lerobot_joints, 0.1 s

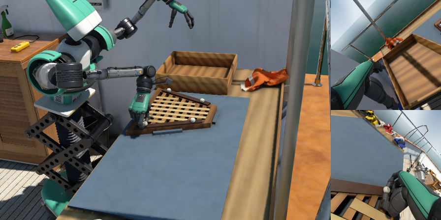R joints 128 39 -118 104 86 -107 147, 509 -236 891, 0 -1 -100, 1 -100 1, 6, tips 18 34 105, 18 65 107, 7 45 65, -10 42 57, -22 41 52. L joints 57 82 0 99 84 -98 9, 462 473 1101, 0 0 -100, -100 0 0, 96, tips 15 12 123, 21 -106 124, 4 -106 125, -12 -107 122, -28 -104 102. Torso joints 164. Base. Camera 1050 -1440 1677, -31 82 -48, 95 32 -6
{"right_j1.pos": 127.9, "right_j2.pos": 39.3, "right_j3.pos": -117.5, "right_j4.pos": 104.3, "right_j5.pos": 86.1, "right_j6.pos": -107.0, "right_j7.pos": 147.5, "right_grip.pos": 6, "right_thumb_x.pos": 17.7, "right_thumb_y.pos": 34.3, "right_thumb_z.pos": 105.2, "right_index_x.pos": 17.5, "right_index_y.pos": 65.0, "right_index_z.pos": 107.2, "right_middle_x.pos": 6.7, "right_middle_y.pos": 44.8, "right_middle_z.pos": 64.7, "right_ring_x.pos": -10.5, "right_ring_y.pos": 42.1, "right_ring_z.pos": 57.3, "right_little_x.pos": -21.6, "right_little_y.pos": 41.3, "right_little_z.pos": 52.1, "left_j1.pos": 57.0, "left_j2.pos": 82.2, "left_j3.pos": 0.3, "left_j4.pos": 99.1, "left_j5.pos": 83.5, "left_j6.pos": -98.4, "left_j7.pos": 9.2, "left_grip.pos": 100, "left_thumb_x.pos": 15.1, "left_thumb_y.pos": 12.0, "left_thumb_z.pos": 123.1, "left_index_x.pos": 21.1, "left_index_y.pos": -105.7, "left_index_z.pos": 124.2, "left_middle_x.pos": 4.0, "left_middle_y.pos": -106.2, "left_middle_z.pos": 125.3, "left_ring_x.pos": -12.5, "left_ring_y.pos": -106.9, "left_ring_z.pos": 121.5, "left_little_x.pos": -28.1, "left_little_y.pos": -104.4, "left_little_z.pos": 102.2, "t1.pos": 164.4, "forward.pos": 0.0, "left.pos": 0.0, "turn_left.pos": 0.0}

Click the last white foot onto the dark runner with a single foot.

{"right_j1.pos": 127.7, "right_j2.pos": 39.5, "right_j3.pos": -117.7, "right_j4.pos": 104.6, "right_j5.pos": 85.9, "right_j6.pos": -106.9, "right_j7.pos": 147.6, "right_grip.pos": 2, "right_thumb_x.pos": 18.4, "right_thumb_y.pos": 36.6, "right_thumb_z.pos": 104.3, "right_index_x.pos": 17.5, "right_index_y.pos": 62.8, "right_index_z.pos": 105.9, "right_middle_x.pos": 6.7, "right_middle_y.pos": 44.9, "right_middle_z.pos": 64.7, "right_ring_x.pos": -10.7, "right_ring_y.pos": 42.3, "right_ring_z.pos": 57.0, "right_little_x.pos": -21.0, "right_little_y.pos": 40.5, "right_little_z.pos": 52.9, "left_j1.pos": 57.4, "left_j2.pos": 82.2, "left_j3.pos": 0.0, "left_j4.pos": 99.1, "left_j5.pos": 83.5, "left_j6.pos": -98.5, "left_j7.pos": 9.2, "left_grip.pos": 100, "left_thumb_x.pos": 15.1, "left_thumb_y.pos": 12.0, "left_thumb_z.pos": 123.1, "left_index_x.pos": 21.1, "left_index_y.pos": -105.7, "left_index_z.pos": 124.2, "left_middle_x.pos": 4.0, "left_middle_y.pos": -106.2, "left_middle_z.pos": 125.3, "left_ring_x.pos": -12.5, "left_ring_y.pos": -106.9, "left_ring_z.pos": 121.5, "left_little_x.pos": -28.1, "left_little_y.pos": -104.4, "left_little_z.pos": 102.2, "t1.pos": 164.3, "forward.pos": -0.1, "left.pos": -0.1, "turn_left.pos": 0.0}
